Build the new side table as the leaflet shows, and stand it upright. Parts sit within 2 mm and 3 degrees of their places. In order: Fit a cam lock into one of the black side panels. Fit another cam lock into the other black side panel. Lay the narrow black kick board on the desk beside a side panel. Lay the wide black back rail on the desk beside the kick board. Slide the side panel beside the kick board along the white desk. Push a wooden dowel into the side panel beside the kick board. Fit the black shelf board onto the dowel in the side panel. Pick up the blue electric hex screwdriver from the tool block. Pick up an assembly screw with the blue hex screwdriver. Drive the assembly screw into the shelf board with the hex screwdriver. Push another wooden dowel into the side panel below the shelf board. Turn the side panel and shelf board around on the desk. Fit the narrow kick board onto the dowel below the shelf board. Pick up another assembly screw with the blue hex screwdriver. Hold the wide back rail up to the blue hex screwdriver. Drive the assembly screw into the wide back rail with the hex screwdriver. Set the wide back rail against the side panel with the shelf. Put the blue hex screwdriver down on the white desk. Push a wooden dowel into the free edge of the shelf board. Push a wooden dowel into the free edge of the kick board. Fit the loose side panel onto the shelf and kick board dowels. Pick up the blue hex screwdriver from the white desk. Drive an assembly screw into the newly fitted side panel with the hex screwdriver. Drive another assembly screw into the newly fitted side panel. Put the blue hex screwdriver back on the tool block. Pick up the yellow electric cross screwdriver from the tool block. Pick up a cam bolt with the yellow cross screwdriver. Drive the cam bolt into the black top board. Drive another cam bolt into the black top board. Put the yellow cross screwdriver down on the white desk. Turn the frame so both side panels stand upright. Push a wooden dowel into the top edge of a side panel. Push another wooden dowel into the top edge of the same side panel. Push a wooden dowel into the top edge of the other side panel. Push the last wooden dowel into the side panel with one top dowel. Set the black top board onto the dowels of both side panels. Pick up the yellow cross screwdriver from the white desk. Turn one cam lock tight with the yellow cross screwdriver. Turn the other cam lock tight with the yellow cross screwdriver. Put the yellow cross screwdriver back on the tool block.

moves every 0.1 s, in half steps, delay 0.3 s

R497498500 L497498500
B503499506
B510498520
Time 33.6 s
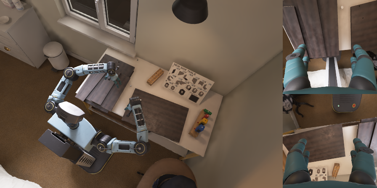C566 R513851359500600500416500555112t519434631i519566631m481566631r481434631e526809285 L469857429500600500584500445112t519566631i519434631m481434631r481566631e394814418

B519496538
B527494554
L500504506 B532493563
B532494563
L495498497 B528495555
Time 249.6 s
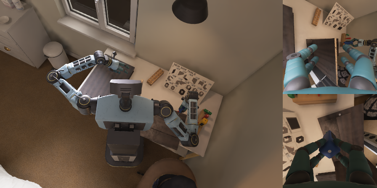C566 R614847372503600498444500417015t519484629i519515630m481517630r481481630e602799296 L490794421570571505569435467062t519539631i519461631m481461631r481539631e387771384

R443494569501450502500 L452464530500482453500
R446494569500450503500t499533478i501451453m501450454r501551454 L456466532498480454500
R448494569498450501500e547464596 L461468535500478456500
R450496568498450501500e544452599 L468470537501476457500
R452496567501450502500 L477474541502474459500
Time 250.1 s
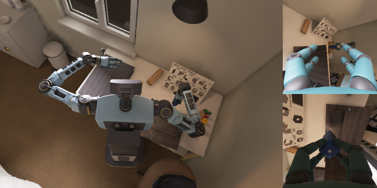C566 R601846387503600498475499403015t519484629i519515630m481517630r481481630e614795312 L480786427588545514547416473062t519539631i519461631m481461631r481539631e377773368

R455496564501452502500e531436599 L486482543506470461500
R458496562501452502500e512476586 L498492544510466468500
R459496560501452502500 L512508542518464477500
R456496560501452502500 L526524538524464491500
R452496561500452503500 L540542529529470504500
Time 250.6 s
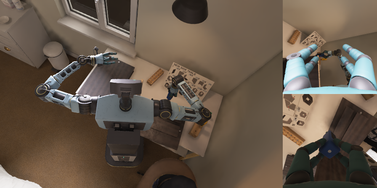C566 R591846401503600498510497401015t520484629i519516630m481517630r481481630e623785332 L475780436593518531525406478062t519539631i519461631m481461631r481539631e374773361

R448496559501450502500 L547552518534474516500
R447496558501450502500 L548560507538480523500
R444496555501450502500 L544564497537484529500
R442494552501452502500 L538570489535488533500e520466551
R437494550501452502500 L534576485532490535500e524480550
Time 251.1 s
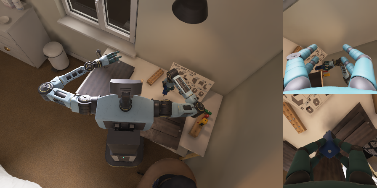C566 R582846414503600498543497410015t520484629i519516630m481517630r481481630e618795347 L481787444585508553529410467062t519539631i519461631m481461631r481539631e376777364

R433492548501452502500t498533479i501451453m501451454r501551454 L531580481532492538500
R429492546501450502500 L530580477532494538500
R424492546501450502500i501451453m501450454r501551454e457504570 L528582474532496538500
R418492542500450503500i501451453m501450454r501551454e459492573 L528582471531498537500
R411490540500452503500i501451453m501450454r501551454e455490571 L527586467529498538500
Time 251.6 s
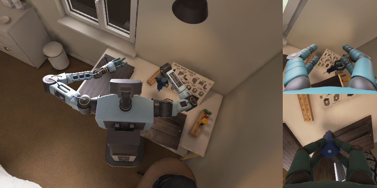C566 R570846425502600498571497430015t520484629i519516630m481517630r481481630e610803360 L489801442578512562551430450062t519539631i519461631m481461631r481539631e380772375

R406488537500452503500i501451453m501450454r501551454 L523588462529498538500
R396486535503452503500i501451453m501450454r501551454e440490571 L521592459529498541500
R389484533503452503500i501451453m501450454r501551454e437484571 L519594458529500541500
R379482531503452503500i501451453m501450454r501551454 L518598453528500539500
R374480527503452503500i501451453m501450454r501551454 L516600450525500539500
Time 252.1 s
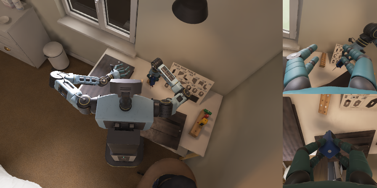C566 R552845434502600498591498459015t520484629i519515630m481517630r481481630e600803375 L495819437572518567567458439062t519539631i519461631m481461631r481539631e387775384

R372480524501454502500i501451453m501450454r501551454 L513594453524500538500
R378480519501458502500i501451453m501450454r501551454 L511582460520500533500
R397482514501466502500i501451453m501450454r501551454 L517560480515500524500
R418486508503474503500i501451453m501450454r501551454 L525542502
R451490504i501451453m501450454r501551454 L534526521
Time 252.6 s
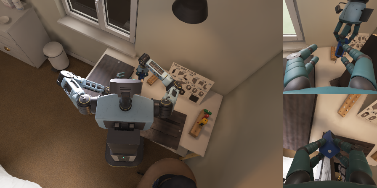C566 R527842440501600499600499492015t520484629i519515630m481517630r481481630e585800389 L498839428566524571574491434062t519539631i519461631m481461631r481539631e396784390

R477494501i501451453m501450454r501551454 L534518529
Ri501451453m501450454r501551454 L526510522501500502500
Ri501451453m501450454r501551454
Rt498532480i501451453m501450454r502551454
Ri501451453m502450454r502551454
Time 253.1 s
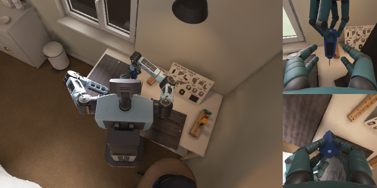C566 R514840442500600500600500506015t520484629i519515630m481517630r481481630e573798395 L503847431564526572575500434062t519539631i519461631m481461631r481539631e405790394

Ri502451453m502450454r502551454
Ri502451452m502450453r502551454
Ri502451453m502450454r502551454
Ri502451453m502450454r502551454
R505496496i502451453m502450454r502551454 L502498499
R505496496i502451453m502450453r502551454 L503498500
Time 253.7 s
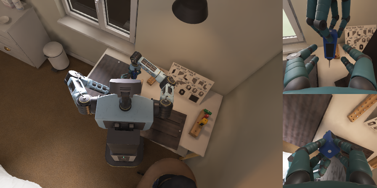C566 R514840442500600500600500506015t520484629i519515630m481517630r481481630e573798395 L504848432564526572575501434062t519539631i519461631m481461631r481539631e406790395

Ri502451453m502450453r502551454
Ri502451453m502450454r502551454
Ri502451453m502450454r502551454
Ri502451453m502450453r502551454
Ri502451453m502450453r502551454
Ri502451453m502450453r502551454 L504500499
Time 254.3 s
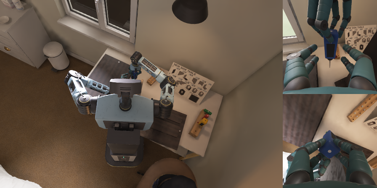C566 R515840442500600500600500506015t520484629i519515630m481517630r481481630e573798395 L504848432564526572575501434062t519539631i519461631m481461631r481539631e407790395

Ri502451452m502450453r502551454 L514504507
Ri502451452m502450453r502551454 L523508518
Ri502451453m502450453r502551454 L529512522499500498500
Ri502451453m502450453r502551454 L529512525
Ri502451453m502450453r502551454 L525510521
Ri502451453m502450453r502551454 L520506517
Ri502451453m502450453r502551454 L517504514
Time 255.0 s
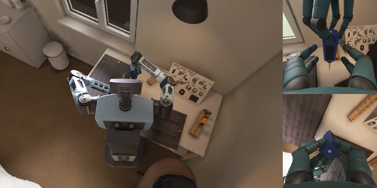C566 R515840442500600500600500506015t520484629i519515630m481517630r481481630e573798395 L508849435564526572575500434062t519539631i519461631m481461631r481539631e410791396

Ri502451453m502450453r502551454 L517504514
Ri502451453m502450453r502551454 L517504514
Ri502451453m502450453r502551454 L514504514e521498509
Ri502451453m502450453r502551454
Ri502451453m502450453r502551454
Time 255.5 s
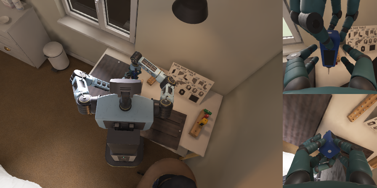C566 R515840442500600500600500506015t520484629i519515630m481517630r481481630e573798395 L512851439564526572575500434062t519539631i519461631m481461631r481539631e414793398

Ri502451452m502450453r502551454
Ri502451452m502450453r502551454
Ri502451452m502450453r502551454
Ri502451453m502450453r502551454 Lt500497500i500504500m500504500r500497500
Ri502451453m502450453r502551454 Lt500495500i500505500m500505500r500495500
Ri502451453m502450453r502551454 Li500505500m500505500
Ri502451453m502450453r502551454 Lt500495500i500505500m500505500r500495500
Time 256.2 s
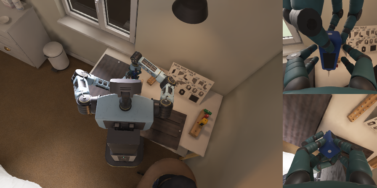C566 R515840442500600500600500506015t520484629i519515630m481517630r481481630e573798395 L514851441564526572575500434062t519539631i519461631m481461631r481539631e417792399

Ri502451453m502450453r502551454 Lt500495500i500505500m500505500r500495500
Ri502451453m502450453r502551454 Lt500495500i500505500m500505500r500495500
Ri502451453m502450453r502551454 Lt500495500i500505500m500505500r500495500
Ri502451453m502450453r502551454 Lt500495500i500505500m500505500r500495500
Ri502451453m502450453r502551454 Lt500494500i500505500m500501500r500494500
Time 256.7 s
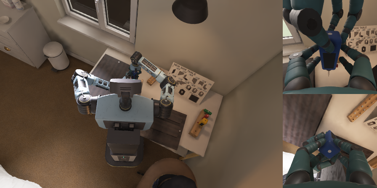C566 R515840442500600500600500506015t520484629i519515630m481517630r481481630e573798395 L514851441564526572575500434048t519532631i519468631m481468631r481533631e417792399

Ri502451453m502450453r502551454 Lt500499500i500501500r500494500
Ri502451453m502450453r502551454 Lt500495499i500507499m500507499r500494499
Ri502451453m502450453r502551454 Lt500478492i500532487m500534487r500470487
Ri502451453m502450453r502551454 Lt500464482i500551469m500552469r500452469
Ri502451452m502450453r502551454 Lt500459475i500556456m500556456r500446456
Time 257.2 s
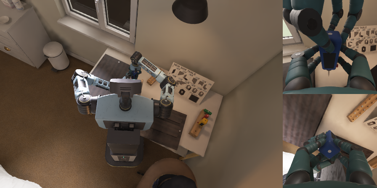C566 R515840442500600500600500506015t520484629i519515630m481517630r481481630e573798395 L514851441564526572575500434039t519527632i519472631m481470631r481526632e417792399

Ri502451452m502451453r502551454 Lt500460476i500555457r500447458
Ri502451452m502451452r502551453
Ri502451453m502451453r502551454 Lt499461477
Rt497532481i502451452m502451453r502551454
Ri502451452m502451453r502551454
Ri502451452m502451453r502551454
Ri502451452m502451453r502551454
R502500499t499521490i502464476m502463476r502537477
Rt500504499i500493498m500493498r500507498
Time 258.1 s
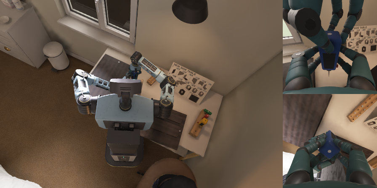C566 R515840442500600500600500506015t519484629i519515630m481517630r481481630e573798395 L514851441564526573575500434034t518524630i519474631m481473631r481524631e417792399

Rt500498500i500502500m500502500r500498500
R500498497t499497500i500504500m500504500r500497500
Rt499493500i500510500m500508500r500493500
Rt499485501i500517500m500515500r500487500
Rt499483501m500514500r500486500
Rt500492501i500508500m500508500r500493500
Rt500499500i500502500m500502500r500499500
hold
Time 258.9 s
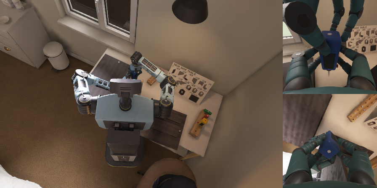C566 R515840442500600500600500506042t519471631i519529631m481529631r481470631e573798395 L514852441564526572575500434034t518524630i519474631m481473631r481524631e417792399

R500496497
R500490497t500501500r500501500
R500482497
R500472497e502482509
R500460497e507468515
R500448497e508456519
